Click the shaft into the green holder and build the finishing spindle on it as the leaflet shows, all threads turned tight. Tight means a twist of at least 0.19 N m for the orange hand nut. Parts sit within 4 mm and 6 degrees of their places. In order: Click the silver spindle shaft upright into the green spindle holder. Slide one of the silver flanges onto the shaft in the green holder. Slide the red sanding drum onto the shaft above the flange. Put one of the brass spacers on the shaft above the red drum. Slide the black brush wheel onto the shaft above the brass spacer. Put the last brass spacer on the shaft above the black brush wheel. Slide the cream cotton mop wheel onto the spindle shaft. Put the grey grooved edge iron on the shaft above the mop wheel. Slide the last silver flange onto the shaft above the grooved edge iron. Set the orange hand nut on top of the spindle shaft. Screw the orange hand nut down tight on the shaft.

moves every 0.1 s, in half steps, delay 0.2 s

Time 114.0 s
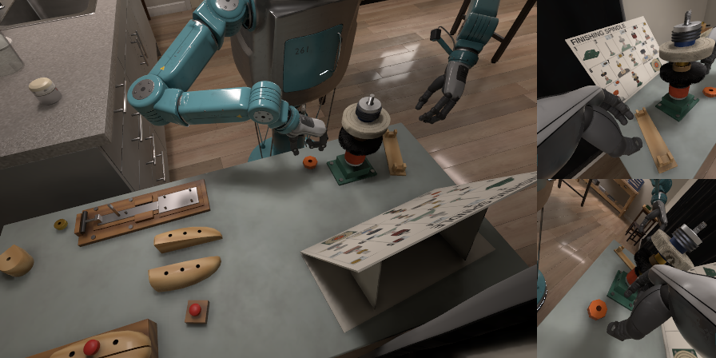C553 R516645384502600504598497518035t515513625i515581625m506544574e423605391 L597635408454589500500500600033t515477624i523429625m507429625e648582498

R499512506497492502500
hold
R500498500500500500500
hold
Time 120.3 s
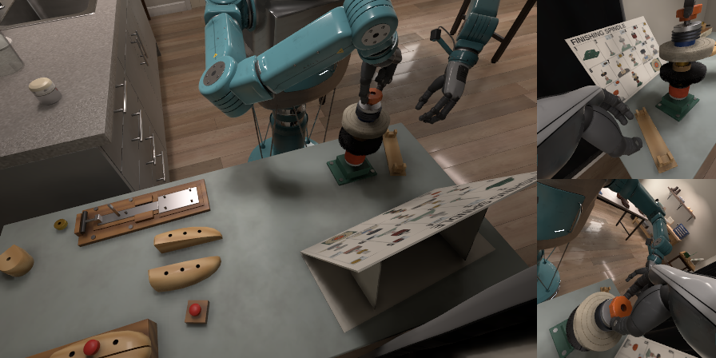C553 R549600384500600499576500566022t515521624i515572625m506545562e472586375 L597635408454589500500500600033t515477624i523429625m507429625e648582498

hold
R500500500500504500500
R502502499501526502500t501515497i502485497
R500502497501552502500i502484496
R499502498500580500500t502516496
R499502498500602500500
R499502498500612500500
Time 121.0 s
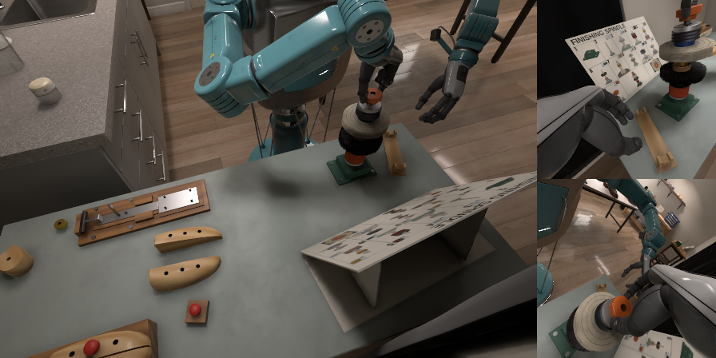C553 R549600384499600500586501550022t515521624i516571625m506545562e469587375 L597635408454589500500500600033t515477624i523429625m507429625e648582498

R502502499500614500500
R502502499500614500500
R502502499500616500500
R500502500500616500500e562444505
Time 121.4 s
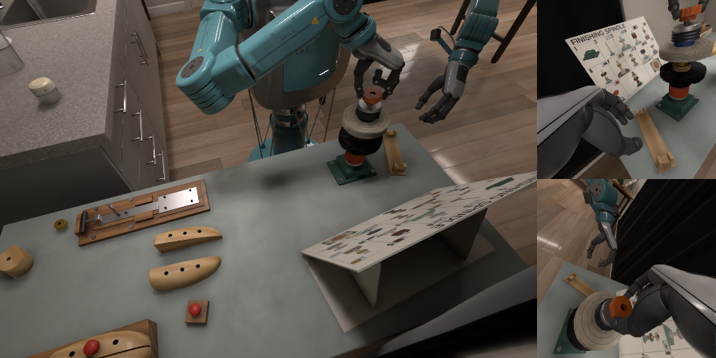C553 R549601384499600500597501475022t516522624i516571625m506545562e462583374 L597635408454589500500500600033t515477624i523429625m507429625e648582498

R500502500500614500500e568410516
R500502500498614501500e569388528
R499502498498612501500t501512498i501488498e572384541
R499502498498594501500t500504499i500496499e560406545
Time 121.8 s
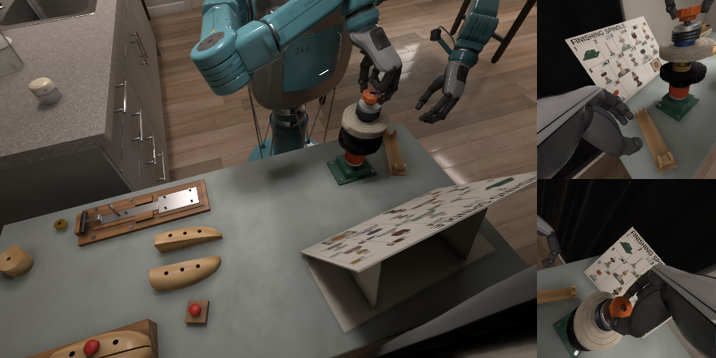C553 R549601384500600501546501411022t515521624i516571625m506545562e473570376 L597635408454589500500500600033t515477624i523429625m507429625e648582498

R499500498500570500500t500499500i500501500e547430542
R499500498500538500500t500499500i500501500
R500500500500506500500t500499500i500502500e506482511
R502502499500462500500t501499500i500503500e468478502
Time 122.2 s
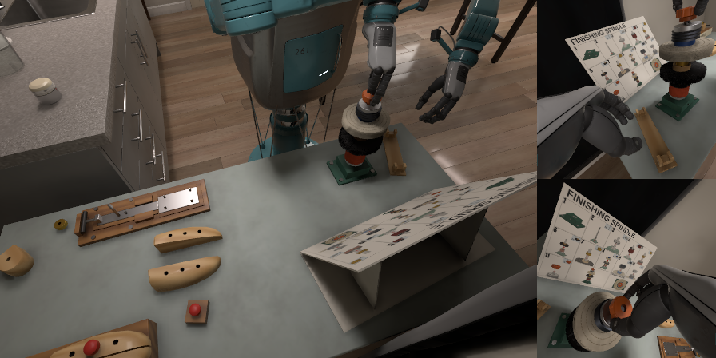C553 R549601384500600500480500402024t515520624i515572625m506545562e486550384 L597635408454589500500500600033t515477624i523429625m507429625e648582498

R502500499502424499500t501496500i500505500m500499502
R498498501502400499500t501496500m500499506
R498500501502390499500t500497500i500503500m500498507
R500500500502386499500m500499507
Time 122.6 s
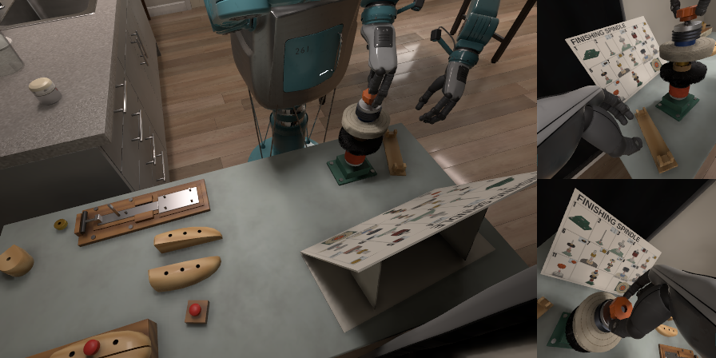C553 R549601384499600500501500400028t515517624i515575625m506545563e481546385 L597635408454589500500500600033t515477624i523429625m507429625e648582498

R501500502502386499500m500500506
R500498500500388497500e426550486
R500498500500392497500t500501500m500501503
R500498500500396497500
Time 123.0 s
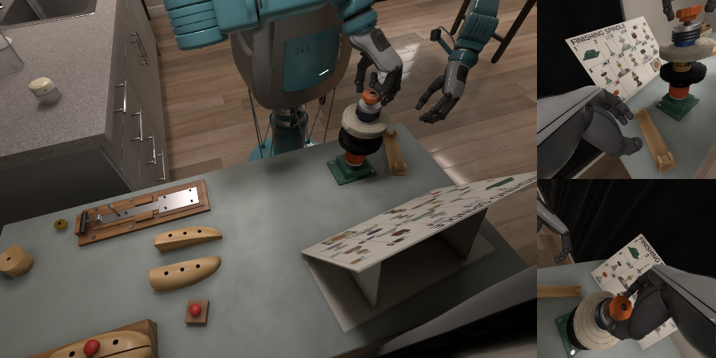C553 R549601384499600501574502432031t515514624i515578625m506543571e461556379 L597635408454589500500500600033t515477624i523429625m507429625e648582498

R502500499502396499500e502562486
R500500497502394499500
R499500498502388499500
R500500500502386499500
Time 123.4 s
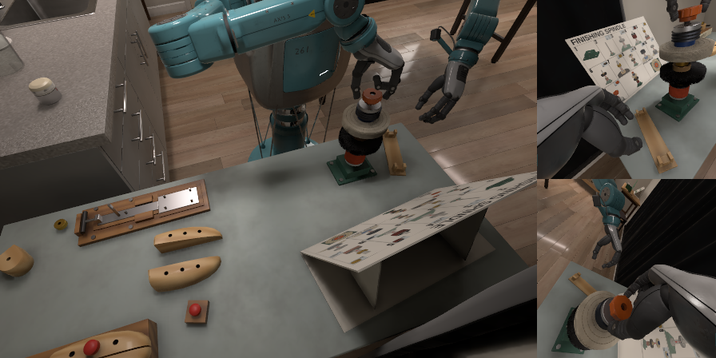C553 R549601384499600500600501503031t515515624i515578625m506544574e455567376 L597634408454589500500500600033t515477624i523429625m507429625e648582498

R501500502500386500500
R502500499499390498500t500505500i500495500
R500500500500398500500
R500500500498426501500
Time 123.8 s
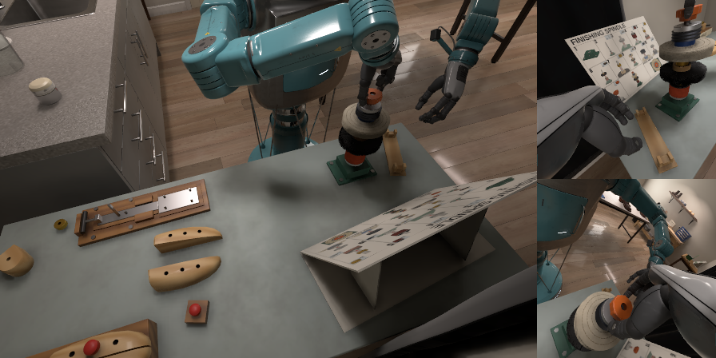C553 R549601384500600501566500575031t516515624i515578625m506544574e470575375 L597635408454589500500500600033t515477624i523429625m507429625e648582498

R500500500498466501500t500504500i500501500
hold
Rt500503500
R500502500498500501500i500496500
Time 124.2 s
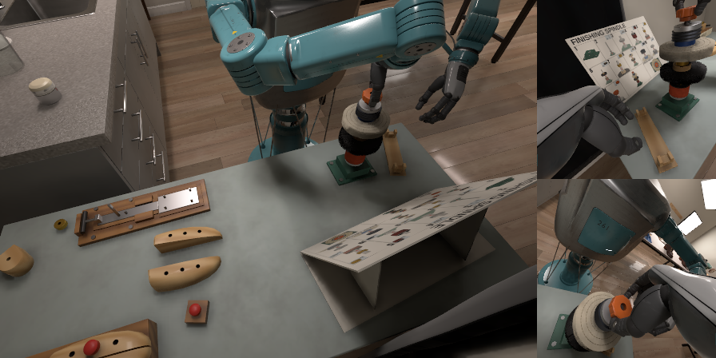C553 R549601384501600501519499598024t516520624i515574625m506544574e485575377 L597635408454589500500500600033t515477624i523429625m507429625e648582498

Rt501508499i501489499m500500497
Rt501514497i502484497
R500500500498524501500t501514497m500500497
R500500500498562501500t501516496i501484496m500500497e436500486
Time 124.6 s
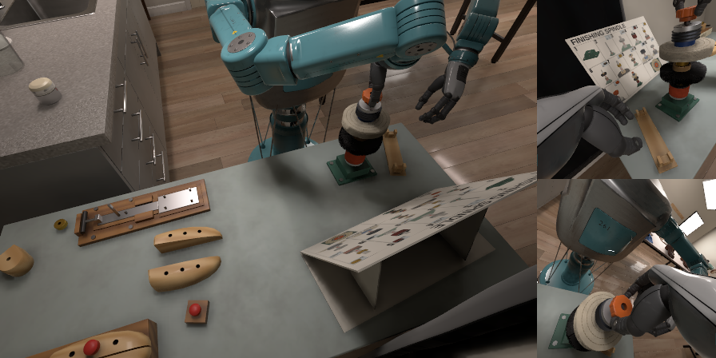C553 R549601384500600501519499598022t516521624i515574625m506544574e485575377 L597635408454589500500500600033t515477624i523429625m507429625e648582498

R499500498500592500500i501485497m500500497
R499500498500606500500m500500497
R500500500500614500500m500500497e402484497
R500500500499616498500
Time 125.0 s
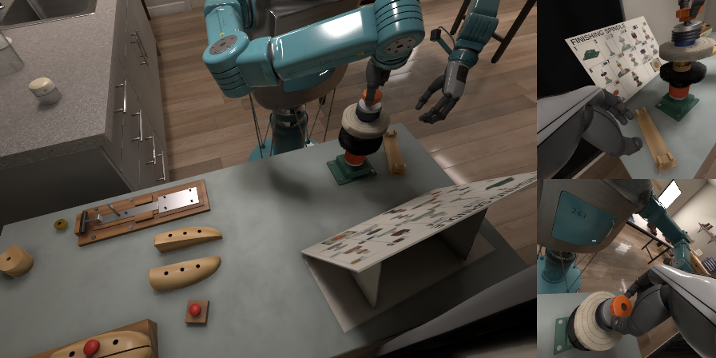C553 R549601384499600500555501584021t515523624i516573625m506544569e474575375 L597635408454589500500500600033t515477624i523429625m507429625e648582498

R500500500500612497500m500500497
R502500499500608497500
R502500499500604500500t502515497m500500497e486448511
R500500500500604500500
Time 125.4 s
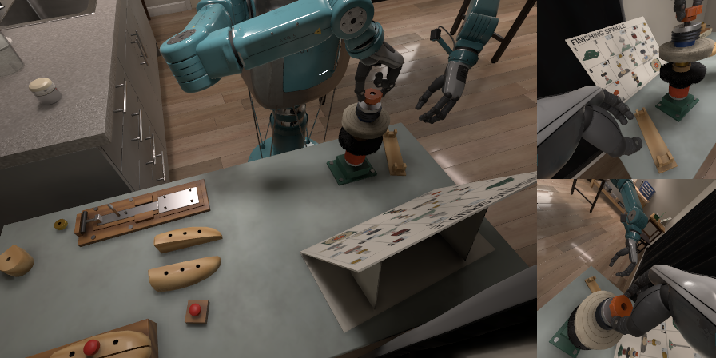C553 R549601384499600500599501517021t515523624i516573625m506544566e457570375 L597635408454589500500500600033t515477624i523429625m507429625e648582498

R500502500500606500500
R499500498500610500500m500501499
R500500497500614500500e581448516
R502502499500614500500
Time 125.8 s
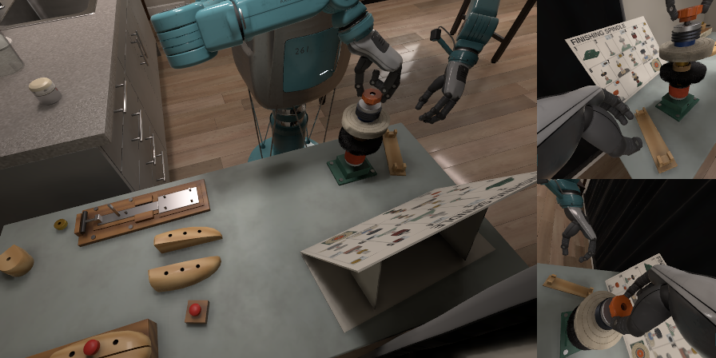C553 R549601384499600500583501444021t515522624i516572625m506544563e459560378 L597635408454589500500500600033t515477624i523429625m507429625e648582498

R500500500498612501500t501511498i500490498e600454532
R500502500498606501500t500503500i500498500e589438547
R500500500498588501500t501500500i500501500e574448547
R499500498498550501500t500499500i500502500
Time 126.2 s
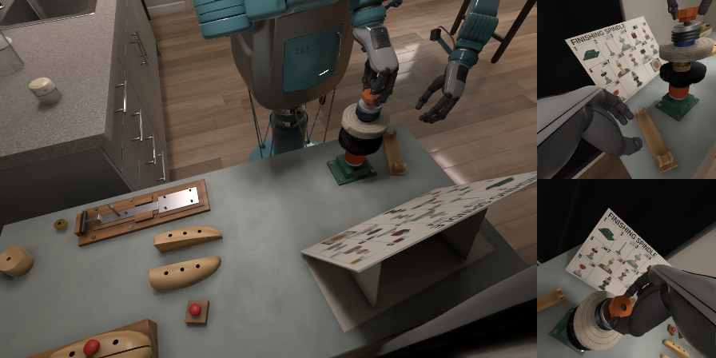C553 R549601384500600501515501401022t516522624i516572625m506545563e477550382 L597635408454589500500500600033t515477624i523429625m507429625e648582498

R499502498500504500500t500499500i500502500
R500502500502456499500t500499500i500503500e461498489
R500500500502418499500t500495500i500504500m500499503
R500498500500396500500m500499506
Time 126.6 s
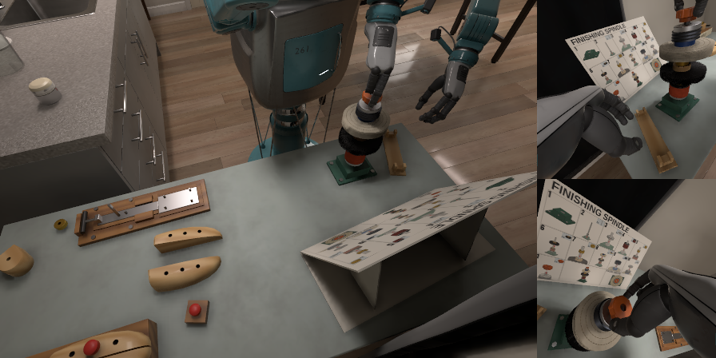C553 R549601384499600500477500403026t515519625i516574625m506545563e486543388 L597635408454589500500500600033t515477624i523429625m507429625e648582498

R500500500500388500500i499502500
R500500500502386499500t500499500m500500506
R500500500502386499500m500500506
R500500500500390497500i500501500
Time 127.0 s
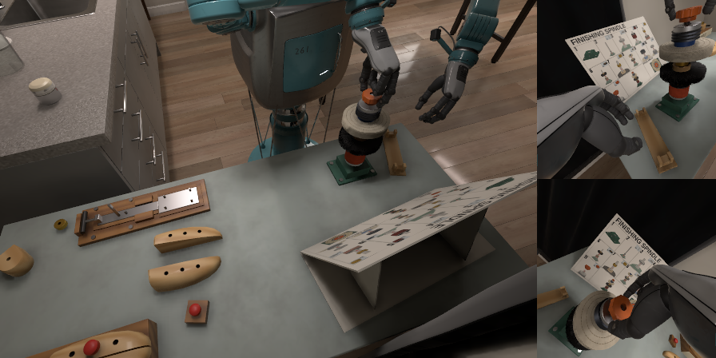C553 R549601384499600500544501410031t515515625i516578625m506544568e469548382 L597635408454589500500500600033t515477624i523429625m507429625e648582498

R500500500500394497500m500500503
R500498497502398499500
R500498497502400499500
R502500499502396499500e533562484
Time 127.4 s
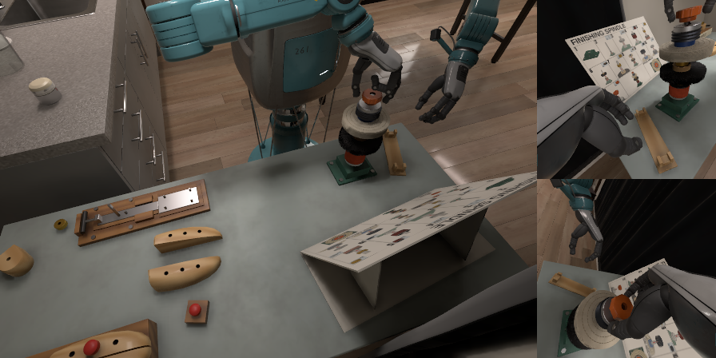C553 R549601384499600500595501470032t515514625i515579625m506544574e455560378 L597635408454589500500500600033t515477624i523429625m507429625e648582498

R502502499502390499500
R500502500502386499500
R501500502500386500500t500501500i500499500
R501500502500390500500t500505500i500495500e604502508
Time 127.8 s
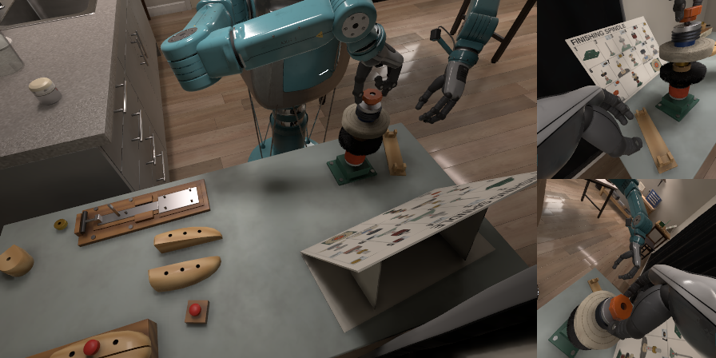C553 R549601384500600500590500544032t515514625i515579625m506544574e461572375 L597635408454589500500500600033t515477624i523429625m507429625e648582498

R500500500500398500500
R500498500498430501500t500505500i500495500
Rt500505500i500495500
R500500500497494502500t500505500i500495500
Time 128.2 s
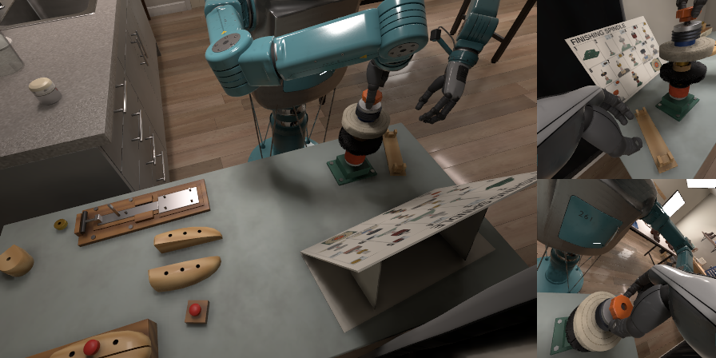C553 R549601384501600501532499595027t515518625i515575625m506544574e480574376 L597635408454589500500500600033t515477624i523429625m507429625e648582498

Rt500501500i500498500
Rt501507498i501492498m500500499
R499502498500528500500t501513497i502487497m500500497
R499502498500566500500t501516496i502484496e431502485
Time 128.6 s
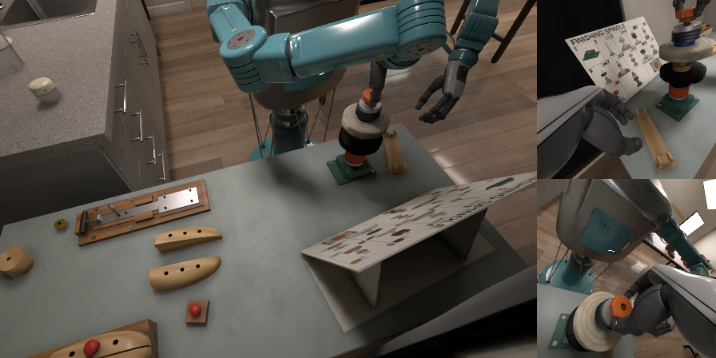C553 R549601384500600500519500598023t515520625i515573626m506544574e485574377 L597635408454589500500500600033t515477624i523429625m507429625e648582498

R499500498500594500500m500500497
R499500498498608501500i501484497m500500497
R499500498500614500500t502515497m500500497e403480499
R499500498500616500500m500500497
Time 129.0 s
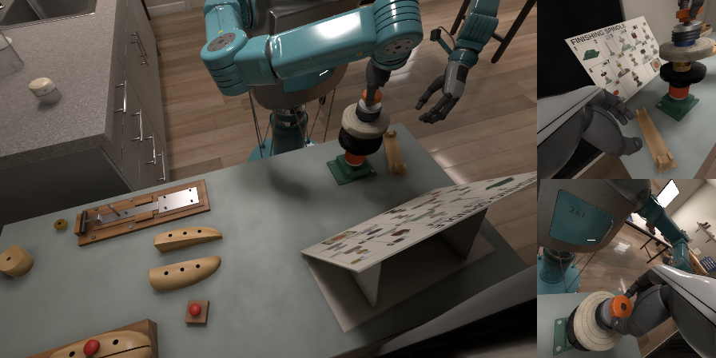C553 R549601384500600500556500583021t514522624i516572625m506544571e473574375 L597635408454589500500500600033t515477624i523429625m507429625e648582498

R499500498499614498500
R499500498499608498500i502484496m500500497
R499500498500606497500
R500502500500606500500m500500497e511444511
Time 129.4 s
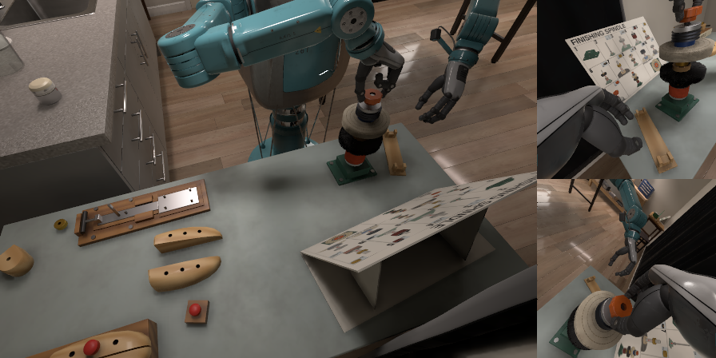C553 R549601384499600500599501515021t515522624i515572625m506544567e457568376 L597635408454589500500500600033t515477624i523429625m507429625e648582498

R500502500500606500500
R500500500500610500500
R500500500498614501500m500501498
R500500500498614501500e598452526
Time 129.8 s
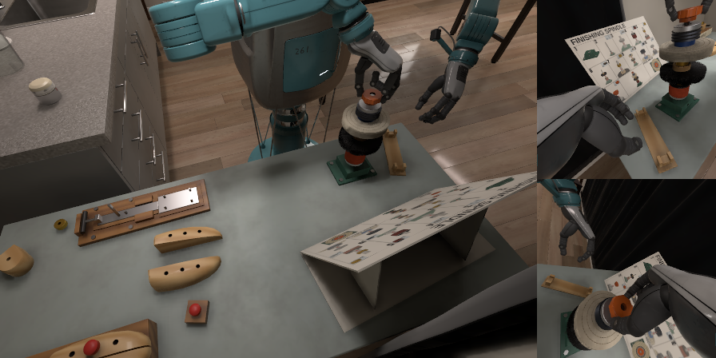C553 R549601384500600501582501442021t515522624i515572625m506544564e458557378 L597635408454589500500500600033t515477624i523429625m507429625e648582498

R500500500498612501500t501510498i501491498m500501500
R500500500498604501500t500502500i500499500m500499501e592456541
R500500500498584501500t500499500i500501500
R500500500498546501500i500502500e537482522
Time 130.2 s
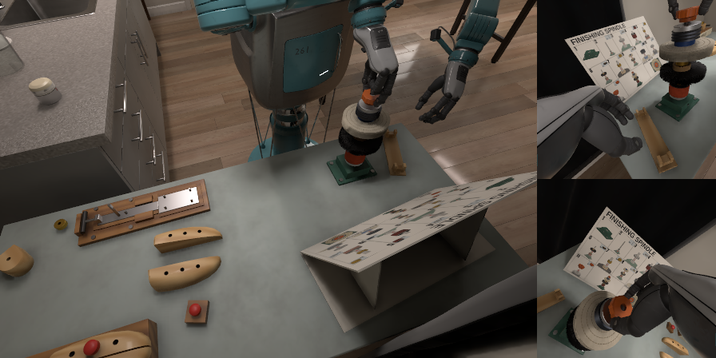C553 R549601384500600501513501401022t515521624i515571625m506545563e477548383 L597635408454589500500500600033t515477624i523429625m507429625e648582498

R500502500500500500500t501499500i500502500
R500500500500452500500t501498500i500502500
R500500500502416499500t501495500i500504500m500500503
R499500498502396499500i500504500m500500506
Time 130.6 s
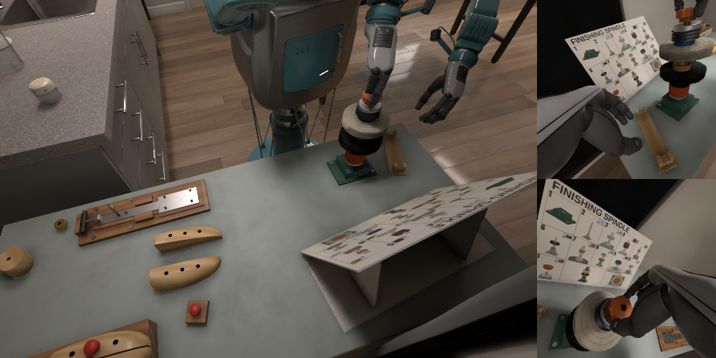C553 R549601384500600500478500403025t514519624i515574625m506544564e486544388 L597635408454589500500500600033t515477624i523429625m507429625e648583498

R500500500502388499500t500497500m500499507
R500500500500386500500m500500506
R500500500500386500500m500500505
R500500500502390499500e432550484
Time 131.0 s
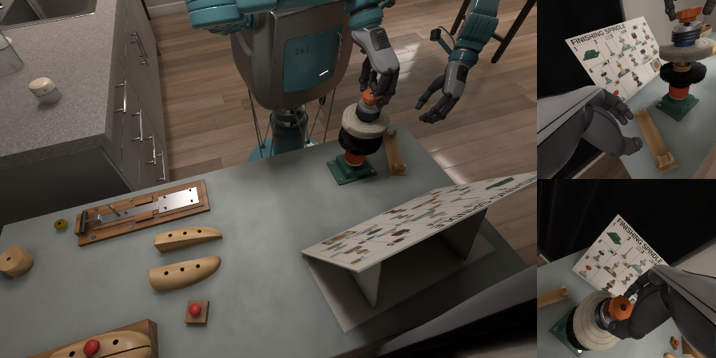C553 R549601384499600501546501411031t515515624i515578625m506543569e469549381 L597635408454589500500500600033t515477624i523429625m507429625e648582498

R499500498503394498500
R500498500503398498500
R502500499502400499500e508566484
R503500498502396499500e539574482
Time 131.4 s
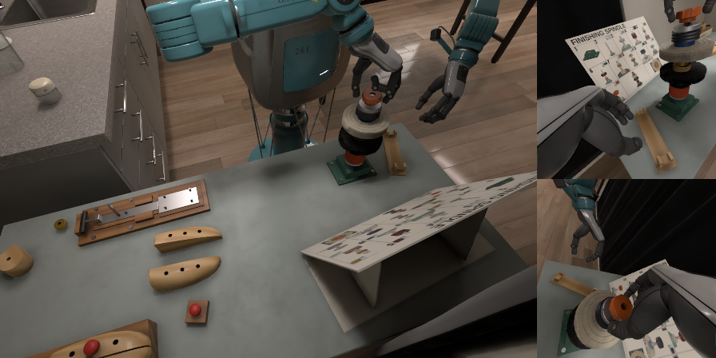C553 R549601384499600500596501471031t515514624i515578625m506543574e455560378 L597635408454589500500500600033t515477624i523429625m507429625e648582498

R502502499502390499500
R500502500502386499500
R500500500500384500500t500502500i500499500
R501500502500390500500t500505500i500495500
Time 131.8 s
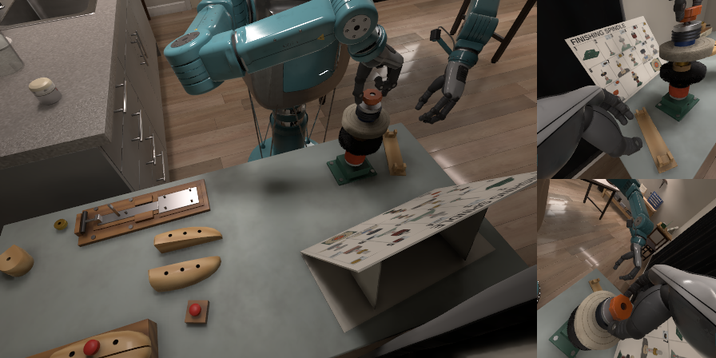C553 R549601384499600500589500545032t515514624i515578625m506543574e461573375 L597635408454589500500500600033t515477624i523429625m507429625e648582498

R501500502500402500500t500505500e593490517
R500500500498436501500t500505500i500495500
R500498500498472501500t500505500i500495500
Ri500501500
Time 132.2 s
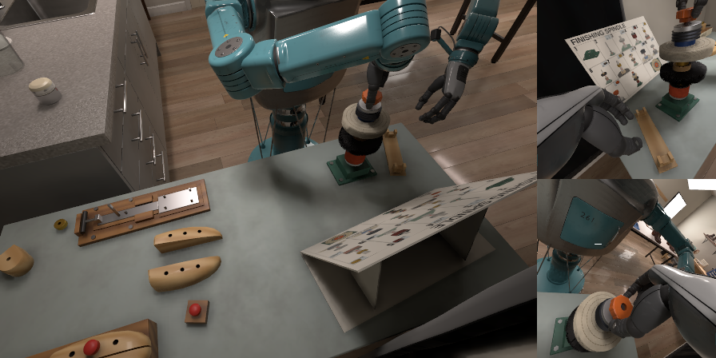C553 R549601384500600501530499595026t515518625i515575625m506543574e481575376 L597635408454589500500500600033t515477624i523429625m507429625e648582498

Rt500501500i500498500
R499500498498504501500t500507499i501492499m500500499
R500502500498532501500t501513497i502485497m500500497
R500502500498570501500t501515496i502484496
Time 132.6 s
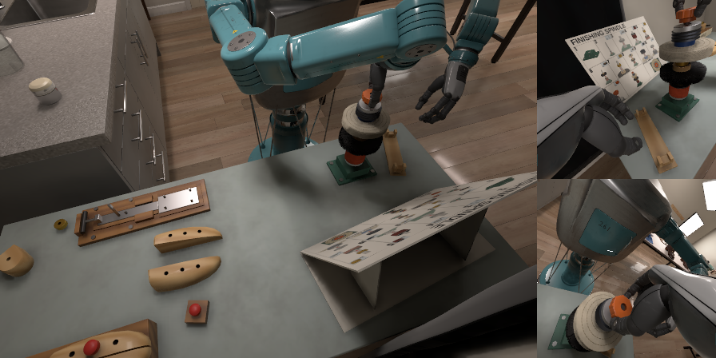C553 R549601384500600501518499598024t515520625i515574625m506543574e485574377 L597635408454589500500500600033t515477624i523429625m507429625e648582498

R499500498500596500500t502516496i502483496m500500497e408502485
R499500498499608498500m500500497
R499500498499614498500m500500497
R499500498500616500500m500500497e418468505
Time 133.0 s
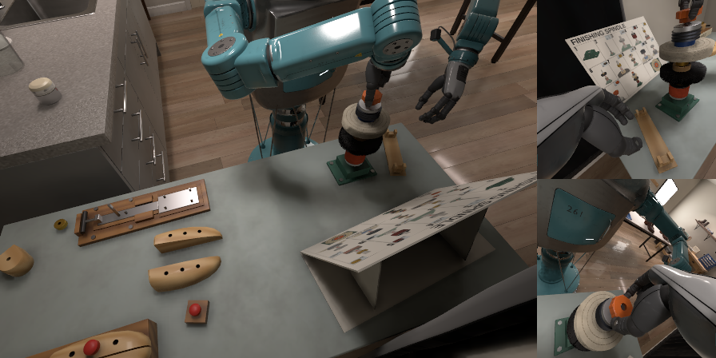C553 R549601384499600500558500582021t515522624i516572625m507543571e473575375 L597635408454589500500500600033t515477624i523429625m507429625e648582498

R499500498502612499500
R500500500500608500500m500500497
R500500500500604500500
R500500500499604498500m500500497
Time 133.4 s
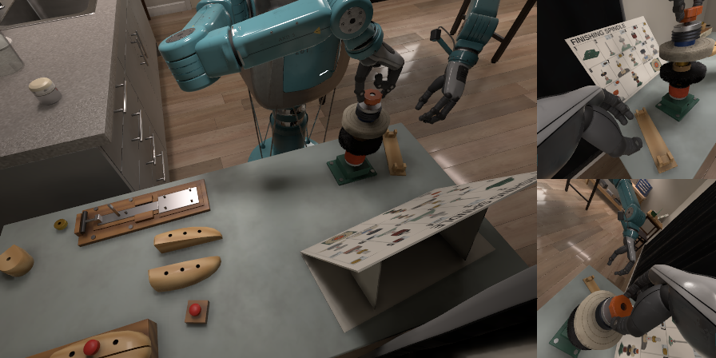C553 R549601384499600500599501513021t515522624i516572625m507543567e456570376 L597635408454589500500500600033t515477624i523429625m507429625e648582498

R500500500499606498500
R500500500500610500500e567444514
R500500500500614500500m500501499
R500500500498616501500
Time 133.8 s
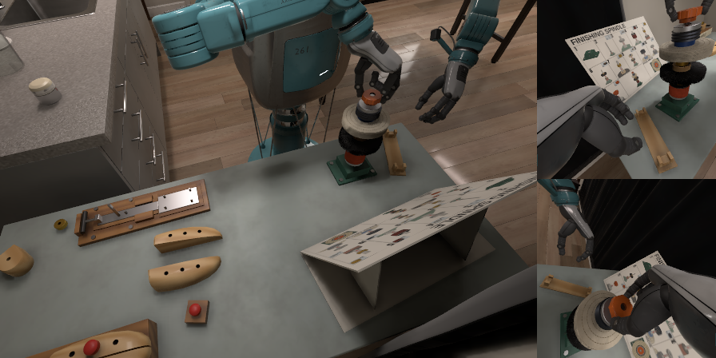C553 R549601384500600500580500441021t515522624i516572625m507543564e459560377 L597635408454589500500500600033t515477624i523429625m507429625e648582498

R500500500498612501500t501509498i500491498e596452533
R500500500501604502500t500501500i500499500m500499501e585436548
R500500500500580500500t500499500i500501500e567450544
R500500500498542501500t500499500i500502500
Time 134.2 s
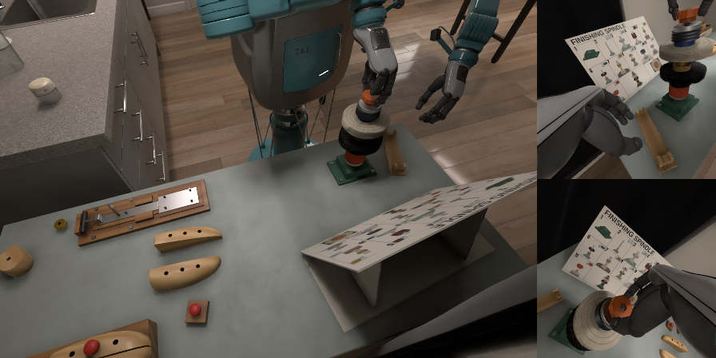C553 R549601384500600500511500401022t515521624i516571625m507544563e478550382 L597635408454589500500500600033t515477624i523429625m507429625e648582498

R500500500500494500500t500499500i500502500
R500500500500446500500t501498500i500503500
R500500500500414500500t501496500i500504500m500500503
R500500500502396499500m500500506
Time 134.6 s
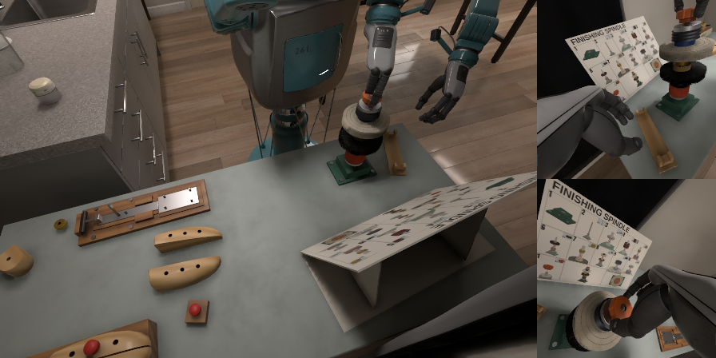C553 R549601384500600500479500402025t514519624i516574625m507543564e486543388 L597635408454589500500500600033t515477624i523429625m507429625e648582498

R500500500502388499500i499503500m500500506
R499500498502386499500t500499500m500500506
R500500500502388499500m500500504
R500500500502390499500m500501503e433550486
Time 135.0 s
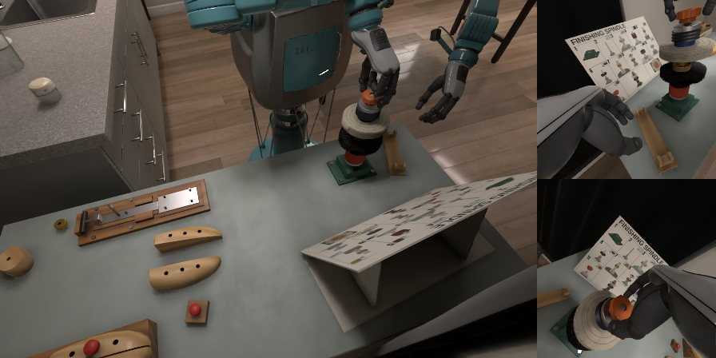C553 R549601384499600500548501412030t515515624i516578625m507543569e468549381 L597635408454589500500500600033t515477624i523429625m507429625e648582498

R500500500502394499500
R502498499502398499500
R502500499502400499500e511562484
R502500499502396499500
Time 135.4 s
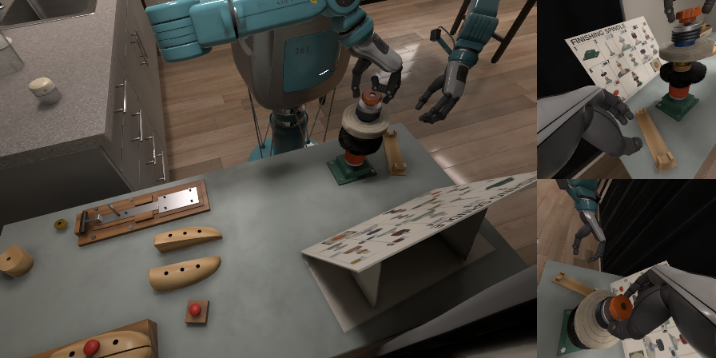C553 R549601384499600500596501473032t515515624i515579625m507544574e455560378 L597635408454589500500500600033t515477624i523429625m507429625e648582498

R500502500502390499500
R500500500502386499500
R500500500500386500500t500502500i500498500
R500500500499392498500t500505500i500495500
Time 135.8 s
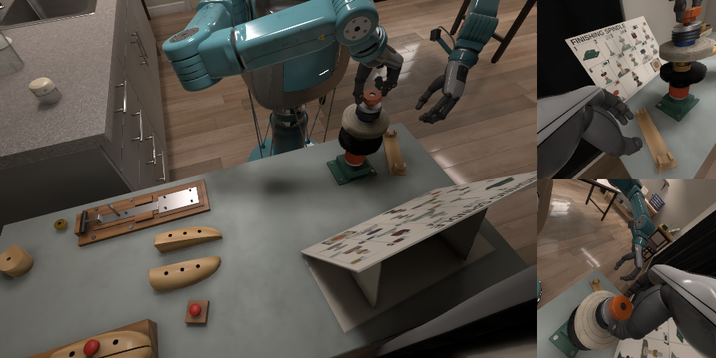C553 R549601384499600500588500547032t515515624i515579625m507544574e461572375 L597635408454589500500500600033t515477624i523429625m507429625e648582498

R501502502500402500500t500505500
R500500500498438501500t500505500i500495500
R500500500497476502500t500504500i500501500e523488507
Rt500501500i500498500
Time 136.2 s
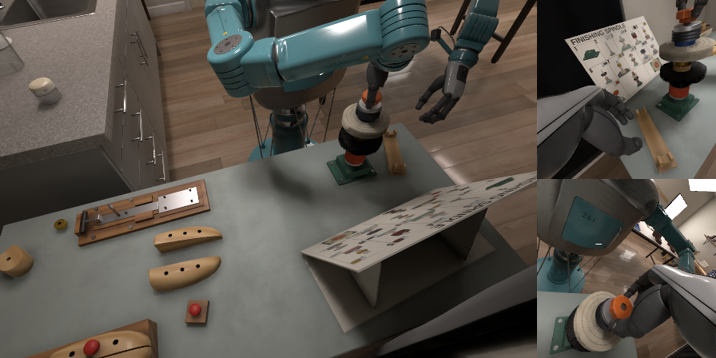C553 R549601384501600501529498596026t515518624i515575625m507544574e481575376 L597635408454589500500500600033t515477624i523429625m507429625e648582498

R500500500498500501500t500506499i501492499m500500498
R500502500500504500500t501512497i502485497m500500497
R500502500498536501500t501514497i502485497m500500497
R499500498498572501500t501516497i501484497m500500497
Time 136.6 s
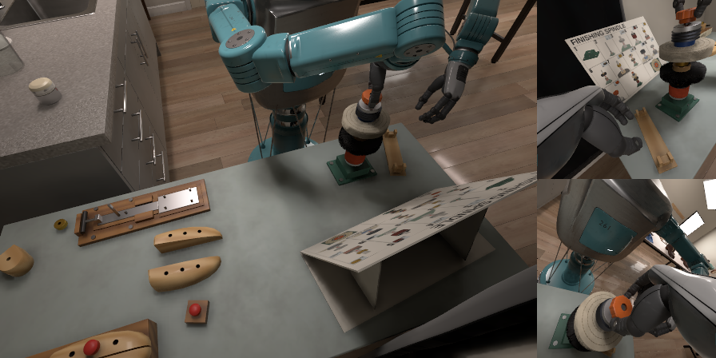C553 R549601384500600501519499598023t515520624i515574625m507544573e484574377 L597635408454589500500500600033t515477624i523429625m507429625e648582498

R499500498500598500500i501485497m500500497e406498486
R500500497500610500500m500500497
R500500497500614500500m500500497
R499502498499614498500e419466507
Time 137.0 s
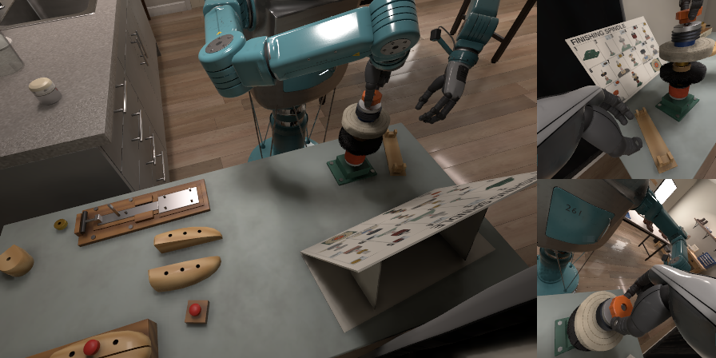C553 R549601384499600500559501581021t515522624i515572625m507544569e472574375 L597635408454589500500500600033t515477624i523429625m507429625e648582498

R499502498499612498500m500500497
R499500498499608498500
R499500498500606500500m500500497
R499502498500604500500
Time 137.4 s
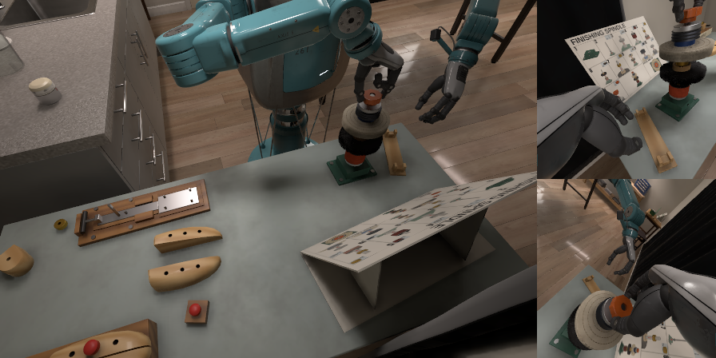C553 R549602384499600500599501511021t515522624i515572625m507544566e456567376 L597635408454589500500500600033t515477624i523429625m507429625e648582498

R500502497500606500500
R500502497500612500500e568442516
R499502498498614501500
R499500498498614501500
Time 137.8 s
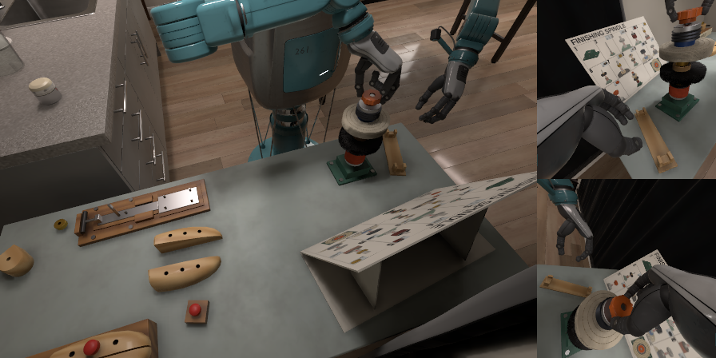C553 R549602384499600501579501439021t515522624i515572625m507544563e459558378 L597635408454589500500500600033t515477624i523429625m507429625e648582498

R500502500498610501500t500508499i501492499e603464532
R500502500498604501500t499500500i500501500e591454543
R500500500498578501500t500499500e563460540
R499500498498538501500i500502500
